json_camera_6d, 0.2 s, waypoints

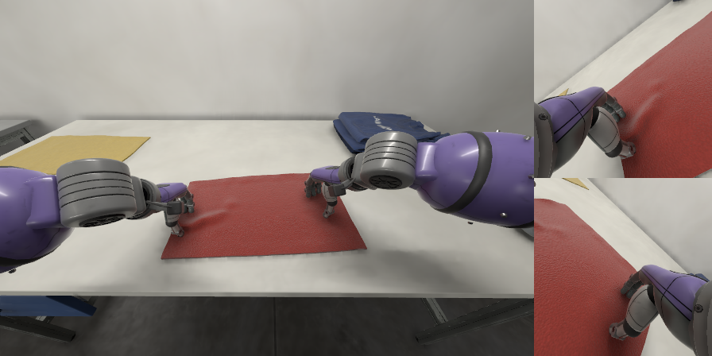R 134 65 468, 0 77 64, -34 -60 72, 60, tips 15 9 124, 21 85 125, 4 85 126, -13 85 122. L -198 99 427, 0 76 65, 5 64 -76, 51, tips 15 -14 124, 21 -80 125, 4 -79 125, -13 -80 122. Base. Head 0 40. Camera 1168, 0 -77 -64
{"right": {"position": [0.134, 0.065, 0.468], "rotation": [-0.939, 0.221, -0.263, -0.344, -0.602, 0.721], "gripper": 0.060, "thumb": [0.015, 0.009, 0.124], "index": [0.021, 0.085, 0.125], "middle": [0.004, 0.085, 0.126], "ring": [-0.013, 0.085, 0.122]}, "left": {"position": [-0.198, 0.099, 0.427], "rotation": [0.999, -0.035, 0.038, 0.052, 0.645, -0.763], "gripper": 0.051, "thumb": [0.015, -0.014, 0.124], "index": [0.021, -0.080, 0.125], "middle": [0.004, -0.079, 0.125], "ring": [-0.013, -0.080, 0.122]}, "base": [0.000, 0.000, 0.000], "head": [-0.001, 0.697]}

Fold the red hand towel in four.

{"right": {"position": [0.134, 0.065, 0.468], "rotation": [-0.939, 0.221, -0.264, -0.344, -0.601, 0.722], "gripper": 0.060, "thumb": [0.015, 0.009, 0.125], "index": [0.021, 0.084, 0.125], "middle": [0.004, 0.084, 0.125], "ring": [-0.013, 0.085, 0.122]}, "left": {"position": [-0.198, 0.099, 0.429], "rotation": [0.999, -0.035, 0.038, 0.052, 0.644, -0.764], "gripper": 0.058, "thumb": [0.015, -0.009, 0.124], "index": [0.021, -0.085, 0.125], "middle": [0.004, -0.084, 0.125], "ring": [-0.013, -0.083, 0.122]}, "base": [0.000, 0.000, 0.000], "head": [-0.001, 0.697]}
